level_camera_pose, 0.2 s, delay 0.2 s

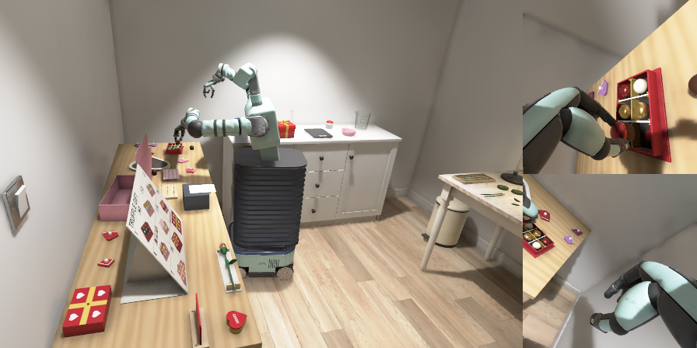R -327 464 2253, 0 100 0, -100 0 -8, 16, tips 13 20 104, 13 59 105, 5 37 62. L -475 686 1946, -19 95 -26, 79 -1 -61, 12, tips 13 -21 105, 13 -55 105, 6 -37 55. Base. Camera 1565, 3 41 91, 100 -7 0
R418616813500600500400500492016t500500500i500500500m500500500 L381671737481595474579499439012t500500500i500500500m500500500 B500500500

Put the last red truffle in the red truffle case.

L380675735480595474579500439000t501493499i501506499
